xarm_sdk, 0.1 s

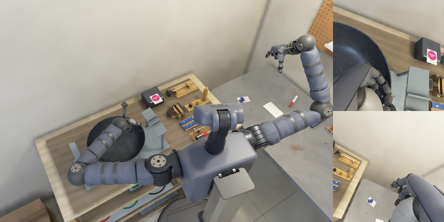R 373 -482 561, 0 0 -100, 100 0 0, 72, tips 15 -12 123, 15 106 124, 6 44 74, -10 40 66, -21 39 59. L 480 203 224, 5 -81 -59, -69 -46 56, 0, tips 17 -36 106, 19 -53 108, 7 -45 64, -10 -43 56, -21 -42 52. Base. Camera -411 393 1478, 58 -23 -78, -35 -94 2
right.set_servo_cartesian([373.4, -482.4, 560.8, -180.0, -0.1, 90.0])
right.set_gripper_position(637)
right.move_thumb(15.1, -12.3, 123.0)
right.move_index(15.5, 105.5, 123.8)
right.move_middle(6.0, 43.8, 74.3)
right.move_ring(-10.0, 39.7, 66.3)
right.move_little(-21.0, 39.3, 59.2)
left.set_servo_cartesian([480.5, 203.1, 223.8, 136.6, -35.6, -27.9])
left.set_gripper_position(0)
left.move_thumb(17.3, -36.0, 106.3)
left.move_index(18.9, -52.7, 108.4)
left.move_middle(6.8, -44.6, 63.7)
left.move_ring(-9.9, -42.9, 56.5)
left.move_little(-21.3, -41.6, 51.5)
base.move(0.0, 0.0, 0.0)

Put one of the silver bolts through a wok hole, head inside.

right.set_servo_cartesian([373.4, -483.0, 560.6, -180.0, 0.0, 90.0])
right.set_gripper_position(633)
right.move_thumb(14.9, -12.0, 123.1)
right.move_index(15.7, 105.6, 124.2)
right.move_middle(6.0, 43.8, 74.2)
right.move_ring(-10.1, 39.7, 66.6)
right.move_little(-20.8, 39.3, 59.2)
left.set_servo_cartesian([473.3, 241.4, 215.5, 129.9, -38.7, -11.5])
left.move_thumb(18.2, -41.1, 104.0)
left.move_index(20.1, -46.6, 104.3)
left.move_middle(6.7, -44.5, 63.8)
left.move_ring(-10.3, -42.7, 57.1)
left.move_little(-20.9, -41.6, 51.4)
